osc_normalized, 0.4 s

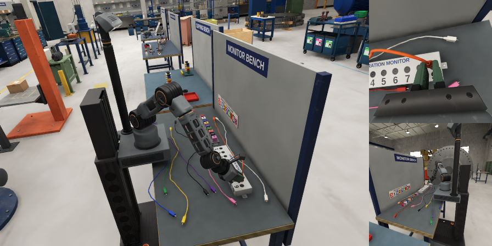R 469 -387 94, 71 0 -70, 1 -100 0, 13. Base. Camera 135 -1137 853, 12 86 -49, 98 -18 -8

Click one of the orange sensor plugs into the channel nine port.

[-0.005, -0.006, -0.121, 0.011, -0.017, -0.012, 0.99, 0.000, 0.000, 0.000]
